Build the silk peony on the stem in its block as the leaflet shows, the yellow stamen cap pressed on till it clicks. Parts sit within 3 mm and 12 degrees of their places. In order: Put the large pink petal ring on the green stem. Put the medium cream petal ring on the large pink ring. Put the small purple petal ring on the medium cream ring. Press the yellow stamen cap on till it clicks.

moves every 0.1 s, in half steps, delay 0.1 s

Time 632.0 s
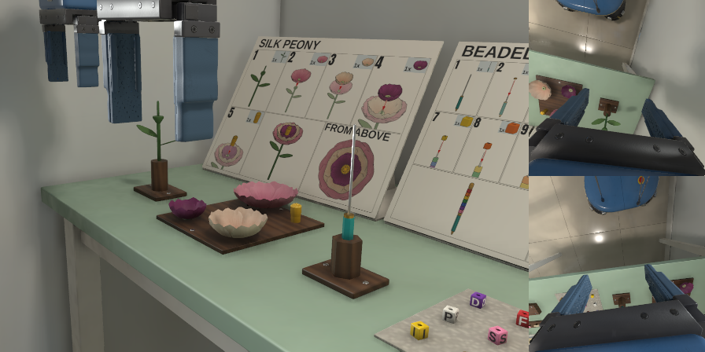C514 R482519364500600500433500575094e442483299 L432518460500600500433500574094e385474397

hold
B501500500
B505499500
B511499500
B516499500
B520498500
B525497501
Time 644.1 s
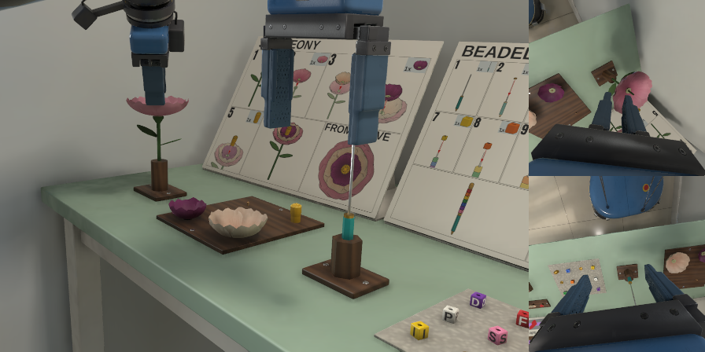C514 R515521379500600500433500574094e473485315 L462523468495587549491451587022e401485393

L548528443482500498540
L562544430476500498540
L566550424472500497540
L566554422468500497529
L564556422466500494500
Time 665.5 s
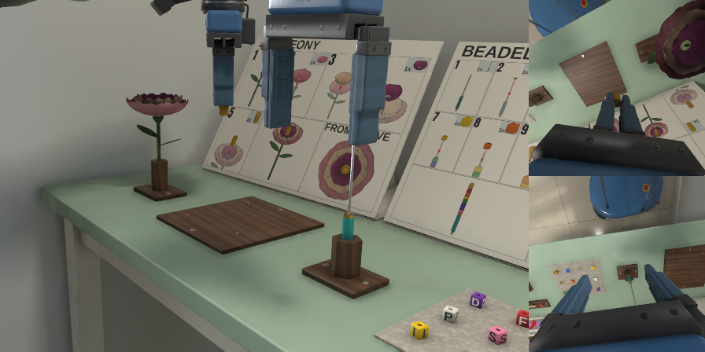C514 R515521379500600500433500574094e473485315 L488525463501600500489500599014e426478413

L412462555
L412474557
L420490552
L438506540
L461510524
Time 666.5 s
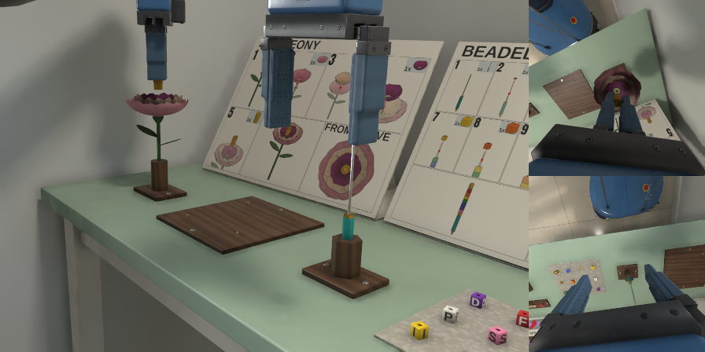C514 R515521379500600500433500574094e473485315 L460518481500600500489500599014e416480417

L498518500
L498514500
L500512500
L500510500
L500508498
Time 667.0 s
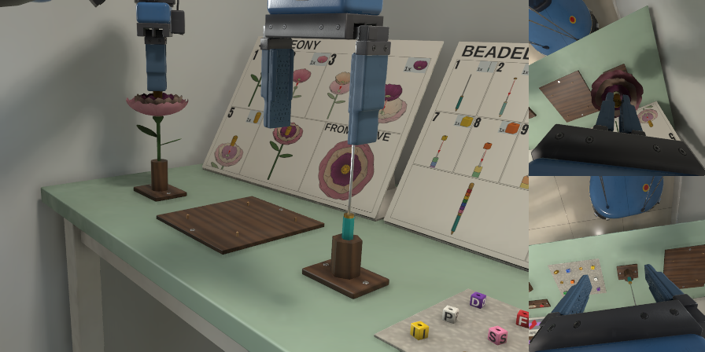C514 R515521379500600500433500574094e473485315 L460522481500600500489500599014e416480416

L500508500
L500510500
L500508500
L500510498
L500512500
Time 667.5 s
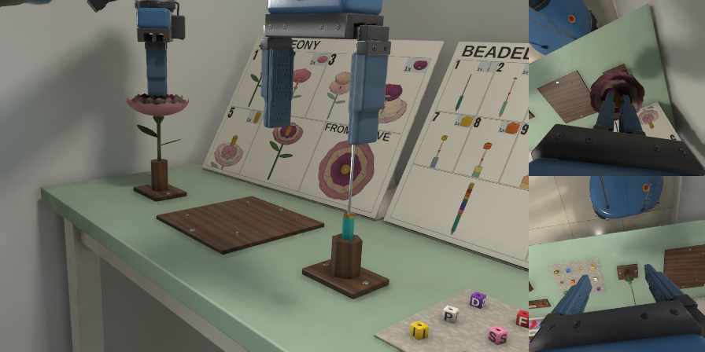C514 R515521379500600500433500574094e473485315 L460524481500600500489500599014e415480416

L498512500
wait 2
L500506500
L500500500500500500510
hold
L498500500
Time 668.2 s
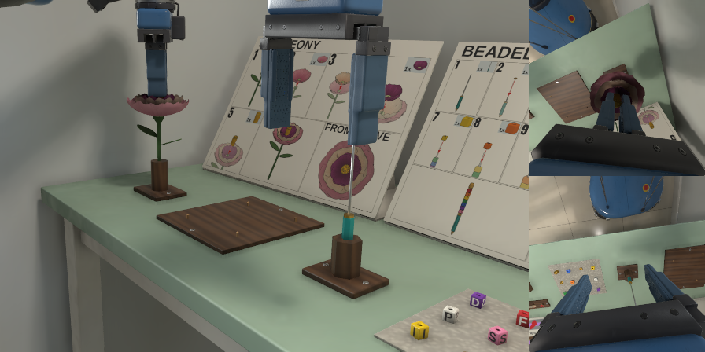C514 R515521379500600500433500574094e473485315 L460524481500600500489500599014e415480416

hold
hold
hold
L500496500
L500482500
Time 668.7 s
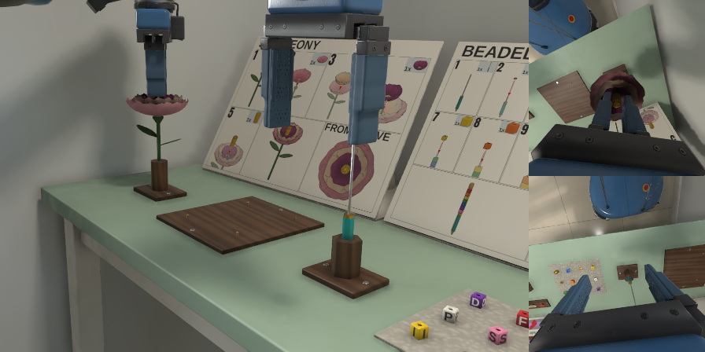C514 R515521379500600500433500574094e473485315 L460524481500600500489500599022e415480416

L500466498
L492462485502500498500
L481466470506500497537
L469474453509500495500
L458484437507500495500
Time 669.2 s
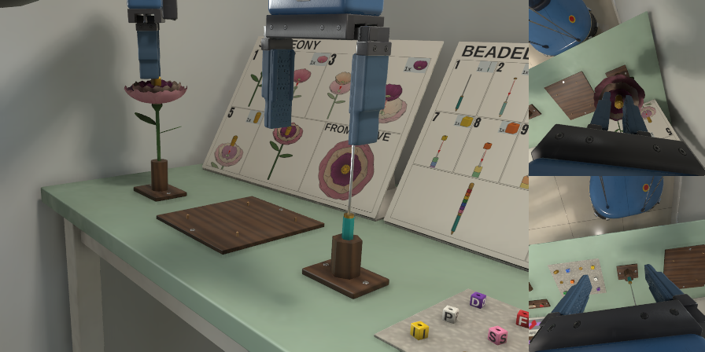C514 R515521379500600500433500574094e473485315 L457516477502600504489496599024e413481413

L455490433507500495500
L458494437
L467500452496500504500
L483504474491500505500
hold
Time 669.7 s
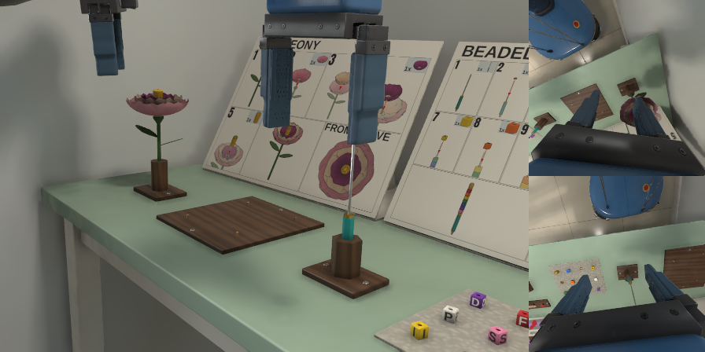C514 R515521379500600500433500574094e473485315 L447514462505600507489494599059e402485396

L500502500498500502500
hold
hold
hold
L500500500
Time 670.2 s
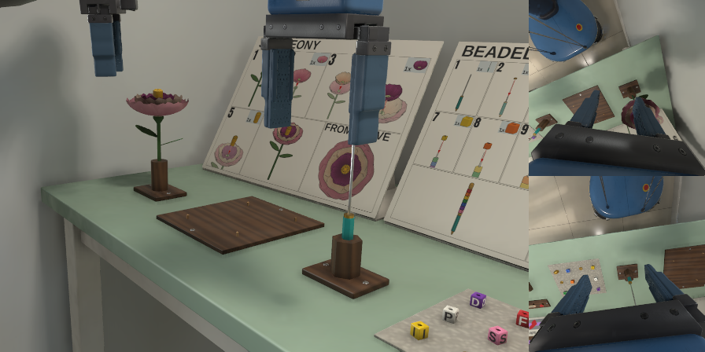C514 R515521379500600500433500574094e473485315 L446514461503600504489496599059e402485397

hold
hold
hold
hold
hold
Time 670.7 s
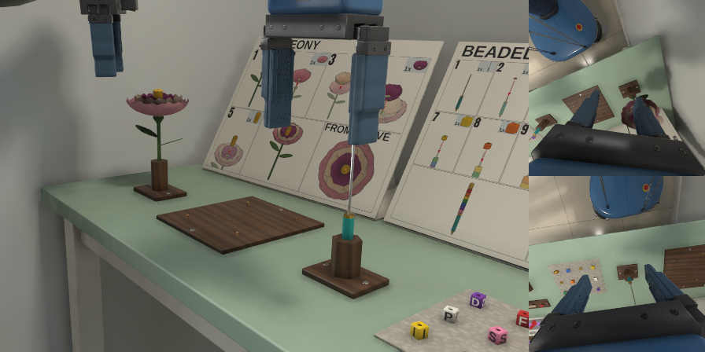C514 R515521379500600500433500574094e473485315 L446515461503600504489496599059e402485397

hold
hold
hold
hold
hold
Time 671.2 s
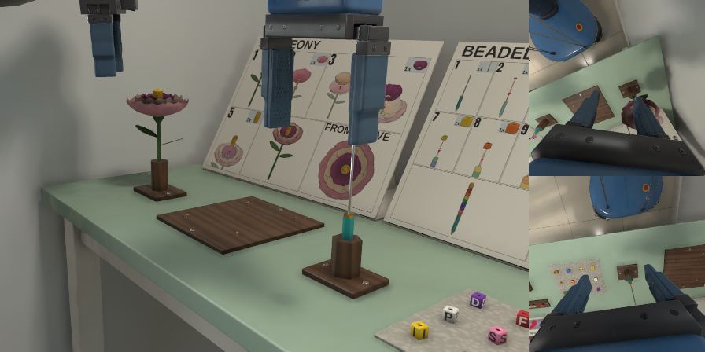C514 R515521379500600500433500574094e473485315 L446515461503600504489496599059e402485397

done
